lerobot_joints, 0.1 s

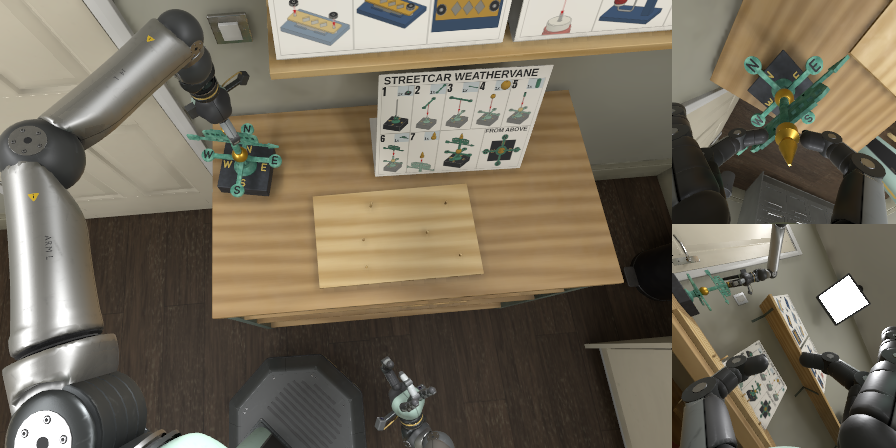R joints 16 14 -59 31 -42 104 -9, 388 -57 949, 36 69 62, -7 -65 76, 32, tips 0 -26 129, 23 102 129, 0 24 131, -23 103 129. L joints 99 63 -113 61 -79 12 164, 533 592 1103, 0 -3 -100, -24 -97 2, 32, tips 0 26 129, 23 -103 129, 0 -24 130, -23 -102 129. Torso joints 926. Base. Camera 335 71 1960, 21 19 -96, 66 -75 -1
{"right_j1.pos": 16.1, "right_j2.pos": 14.3, "right_j3.pos": -59.4, "right_j4.pos": 31.4, "right_j5.pos": -42.4, "right_j6.pos": 104.1, "right_j7.pos": -8.5, "right_grip.pos": 25, "right_thumb_x.pos": 0.0, "right_thumb_y.pos": -25.8, "right_thumb_z.pos": 128.8, "right_index_x.pos": 23.0, "right_index_y.pos": 102.3, "right_index_z.pos": 129.1, "right_middle_x.pos": 0.0, "right_middle_y.pos": 23.7, "right_middle_z.pos": 130.7, "right_ring_x.pos": -23.0, "right_ring_y.pos": 102.6, "right_ring_z.pos": 129.2, "left_j1.pos": 99.4, "left_j2.pos": 62.7, "left_j3.pos": -112.9, "left_j4.pos": 60.6, "left_j5.pos": -79.0, "left_j6.pos": 12.3, "left_j7.pos": 164.2, "left_grip.pos": 26, "left_thumb_x.pos": 0.0, "left_thumb_y.pos": 26.2, "left_thumb_z.pos": 129.0, "left_index_x.pos": 23.0, "left_index_y.pos": -102.6, "left_index_z.pos": 129.0, "left_middle_x.pos": 0.0, "left_middle_y.pos": -23.9, "left_middle_z.pos": 130.3, "left_ring_x.pos": -23.0, "left_ring_y.pos": -102.2, "left_ring_z.pos": 129.3, "t1.pos": 926.5, "forward.pos": 0.0, "left.pos": 0.0, "turn_left.pos": 0.0}

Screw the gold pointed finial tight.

{"right_j1.pos": 16.1, "right_j2.pos": 14.3, "right_j3.pos": -59.4, "right_j4.pos": 31.4, "right_j5.pos": -42.4, "right_j6.pos": 104.1, "right_j7.pos": -8.5, "right_grip.pos": 26, "right_thumb_x.pos": 0.0, "right_thumb_y.pos": -26.0, "right_thumb_z.pos": 128.9, "right_index_x.pos": 23.0, "right_index_y.pos": 102.6, "right_index_z.pos": 128.8, "right_middle_x.pos": 0.0, "right_middle_y.pos": 23.9, "right_middle_z.pos": 130.6, "right_ring_x.pos": -23.0, "right_ring_y.pos": 102.6, "right_ring_z.pos": 129.3, "left_j1.pos": 99.4, "left_j2.pos": 62.7, "left_j3.pos": -112.9, "left_j4.pos": 60.5, "left_j5.pos": -79.0, "left_j6.pos": 12.3, "left_j7.pos": 164.1, "left_grip.pos": 20, "left_thumb_x.pos": 0.0, "left_thumb_y.pos": 22.9, "left_thumb_z.pos": 128.9, "left_index_x.pos": 23.0, "left_index_y.pos": -102.5, "left_index_z.pos": 129.1, "left_middle_x.pos": 0.0, "left_middle_y.pos": -19.0, "left_middle_z.pos": 130.2, "left_ring_x.pos": -23.0, "left_ring_y.pos": -101.5, "left_ring_z.pos": 130.0, "t1.pos": 926.5, "forward.pos": 0.0, "left.pos": 0.1, "turn_left.pos": 0.0}
